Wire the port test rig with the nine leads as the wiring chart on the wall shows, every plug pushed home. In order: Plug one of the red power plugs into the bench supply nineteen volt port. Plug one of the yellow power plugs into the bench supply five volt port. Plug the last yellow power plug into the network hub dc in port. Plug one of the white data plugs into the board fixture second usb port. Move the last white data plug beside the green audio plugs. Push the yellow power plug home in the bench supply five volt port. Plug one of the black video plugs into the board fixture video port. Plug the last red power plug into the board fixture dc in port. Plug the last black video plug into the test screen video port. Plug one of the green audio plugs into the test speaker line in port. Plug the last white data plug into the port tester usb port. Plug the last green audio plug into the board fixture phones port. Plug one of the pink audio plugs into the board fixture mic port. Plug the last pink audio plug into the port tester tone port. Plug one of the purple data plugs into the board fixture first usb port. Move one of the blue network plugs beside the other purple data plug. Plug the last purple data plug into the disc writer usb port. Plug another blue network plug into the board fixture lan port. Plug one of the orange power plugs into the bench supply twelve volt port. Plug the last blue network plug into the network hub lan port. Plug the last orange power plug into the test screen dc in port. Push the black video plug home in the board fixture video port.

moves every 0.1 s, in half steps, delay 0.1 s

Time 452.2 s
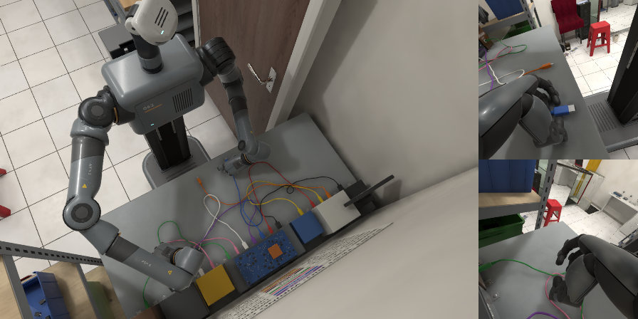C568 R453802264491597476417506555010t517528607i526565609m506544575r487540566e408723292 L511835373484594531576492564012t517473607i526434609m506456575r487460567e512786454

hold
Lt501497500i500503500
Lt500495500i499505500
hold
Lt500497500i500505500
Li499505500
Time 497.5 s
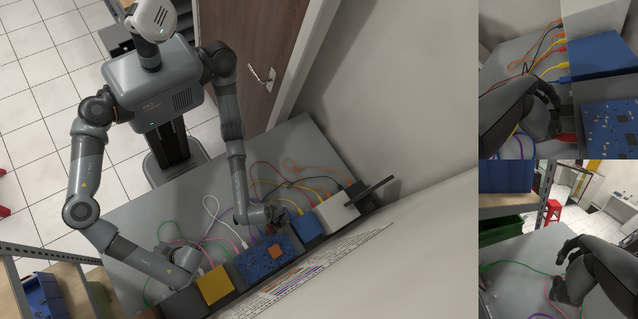C568 R453801264491597476417506555010t517528607i526565609m506544575r487540566e408723292 L561827308507595468440479423000t514459606i525447608m506455563r486458557e515778387

L503498482
L501498481
hold
L501498485
L500498489
L501500492
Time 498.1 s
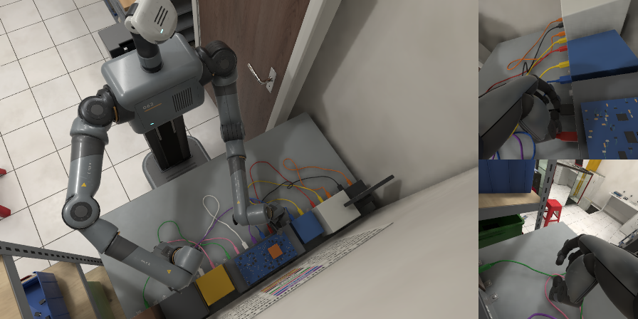C568 R453801264491597476417506555010t517528607i526565609m506544575r487540566e407723292 L561827308507594468440479423000t514459606i525447608m506455563r486458557e514778387

R503502497 L502500494
hold
L501498492
hold
Lt507485491
L500498494t505491495i499511493m500501503r500500502
L500500496t504502499i500500498m500502507r500502506
Lt503511502i501491501m500501507r500503507
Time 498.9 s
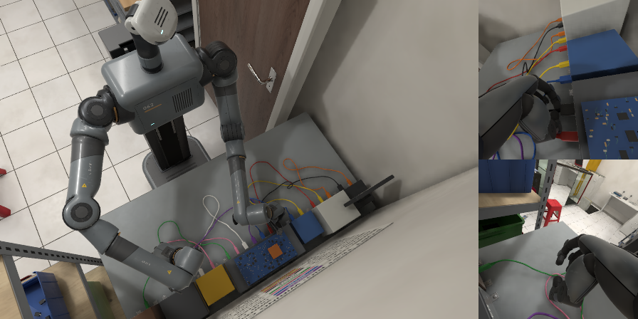C568 R453801264491597476417506555010t517528607i526565609m506544575r487540566e408723292 L561827308507594468439479423000t514459606i525447608m506455564r486458557e514779388

L498498499t503512503i501490501m500500506r500501508
L497496501t504512503i501490502m500499506r500500505
L496496505t503510502i501496501
L495486507i500499500
L495476509i500501500
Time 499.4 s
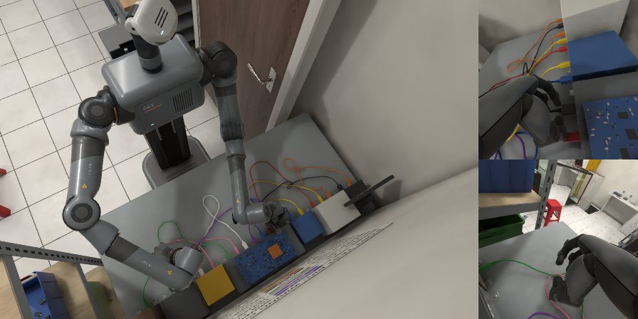C568 R453802264491597476417506555010t517528607i526565609m506544575r487540566e408723292 L560826308507594468439478424010t518472608i526436609m506456574r487460566e514780389

L495468509t499498500
L497464507t498496499
L499478504
L499494502
hold
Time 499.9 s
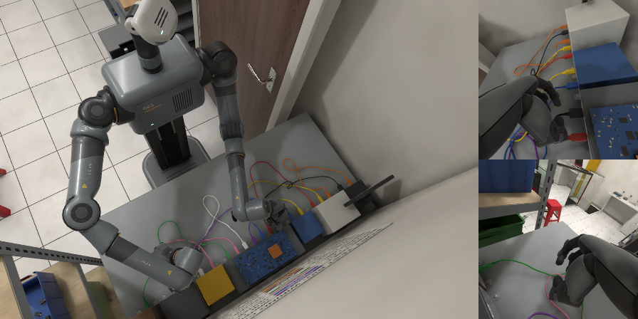C568 R453802264491597476417506555010t517528607i526565609m506544575r487540566e408723292 L559819310507594468439479424009t517472608i525436609m506456575r487460567e513780390

hold
L498480510494504498500t500504500i500496500
L498460521490510494500t500508500i501492500e502520539
L499448532486512492500e504524551
L501444537484512492500
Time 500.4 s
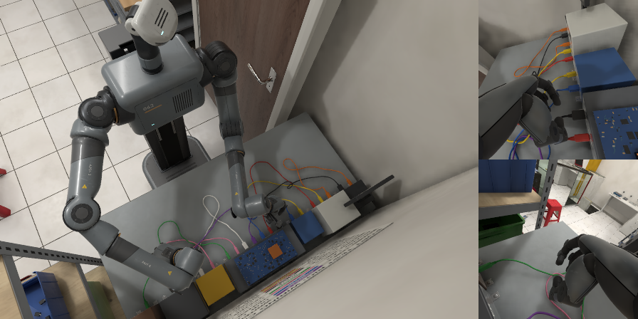C568 R453802264491597477417506555010t517528607i526565609m506544575r487540566e408723292 L559815312508593464436477427013t517474607i526433609m506456575r487460567e513783394

L503446536484514492500
L506450534483512494500
L505458532485510494500
L504466527490508494500e516508541
L502482516495506496500e520502525
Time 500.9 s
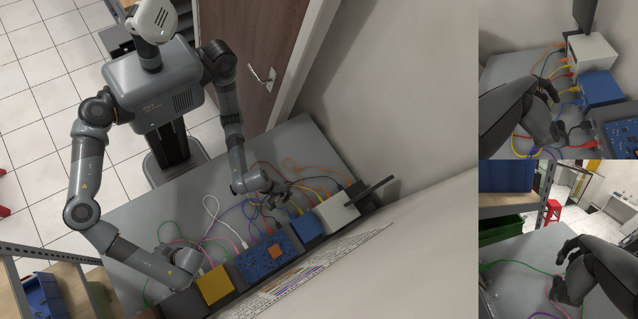C568 R453802264491597477417506555010t517528607i526565609m506544575r487540566e408723292 L560800321509585449426471439020t517479607i526428609m506456575r487460567e513788408

hold
L501500498
hold
hold
hold
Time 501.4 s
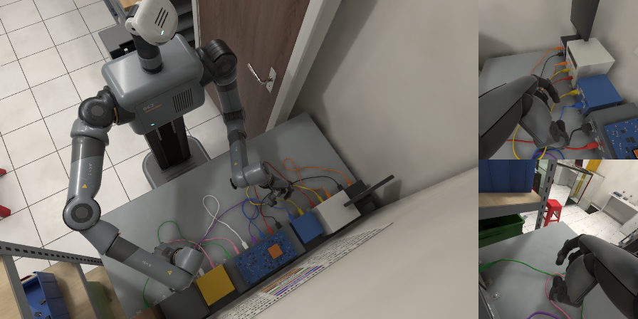C568 R453802264491597476417506555010t517528607i526565609m506544575r487540566e408723292 L561798322509584447424471442020t517479607i526428609m506456575r487460567e516788411

hold
hold
hold
hold
hold
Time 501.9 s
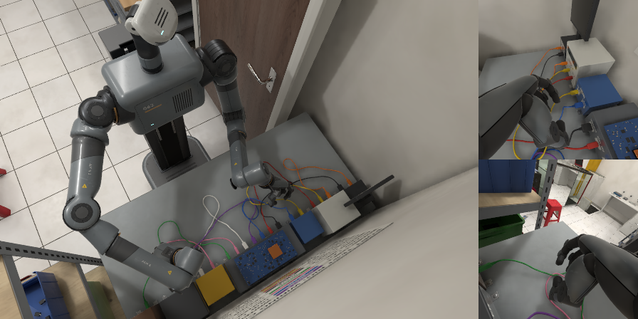C568 R453802264491597476417506555010t517528607i526565609m506544575r487540566e408723292 L561798323509584447424471442020t517479607i526428609m506456575r487460567e516788411

hold
hold
hold
hold
hold
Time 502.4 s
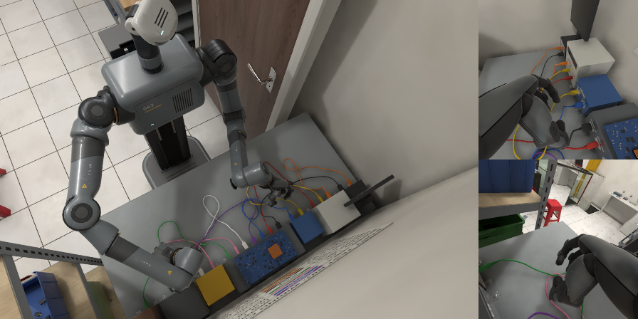C568 R453802264491597476417506555010t517528607i526565609m506544575r487540566e408723292 L561798323509584447424471442020t517479607i526428609m506456575r487460567e516788411

done
